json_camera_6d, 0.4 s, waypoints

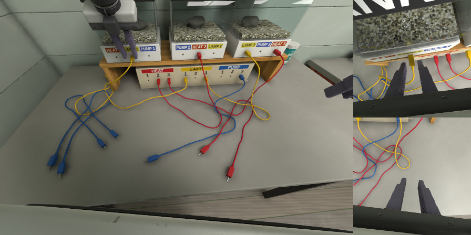R 402 -63 309, 2 29 96, 100 6 -4, 30. L -177 -240 480, -3 26 96, 100 -5 4, 28. Base. Head 4 51. Camera 415, 0 -63 -78
{"right": {"position": [0.402, -0.063, 0.309], "rotation": [0.064, -0.955, 0.289, 0.998, 0.055, -0.038], "gripper": 0.030}, "left": {"position": [-0.177, -0.240, 0.480], "rotation": [-0.055, -0.963, 0.262, 0.998, -0.045, 0.042], "gripper": 0.028}, "base": [0.000, 0.000, 0.000], "head": [0.068, 0.891]}

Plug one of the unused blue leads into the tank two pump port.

{"right": {"position": [0.402, -0.063, 0.308], "rotation": [0.064, -0.955, 0.289, 0.998, 0.055, -0.039], "gripper": 0.030}, "left": {"position": [-0.192, -0.204, 0.420], "rotation": [0.373, -0.906, 0.201, 0.913, 0.320, -0.251], "gripper": 0.030}, "base": [0.000, 0.000, 0.000], "head": [0.069, 0.891]}
